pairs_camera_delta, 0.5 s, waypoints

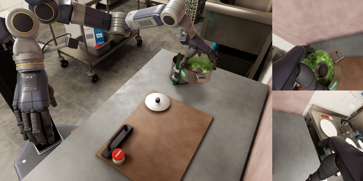R -221 77 530, 1 72 70, 17 69 -71, 96, tips 15 -12 123, 21 106 124, 4 106 125, -13 107 122, -28 104 102. L 235 -91 790, 1 72 69, -100 -1 2, 96, tips 16 13 122, 22 -112 120, 4 -112 123, -13 -108 121, -28 -103 103. Base. Camera 738, -1 -72 -70

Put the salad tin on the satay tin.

R: position x=+0 y=+0 z=+0 | L: position x=+2 y=-106 z=+70 rotation rx=+0.5 ry=+12.2 rz=+12.1 grip=-1 thumb thumb_x=-5 thumb_y=-18 thumb_z=+2 index index_x=+0 index_y=+12 index_z=+4 middle middle_x=+0 middle_y=+14 middle_z=+2 ring ring_x=+1 ring_y=+7 ring_z=+2 | base forward=+0 left=+0 turn_left=+0.0
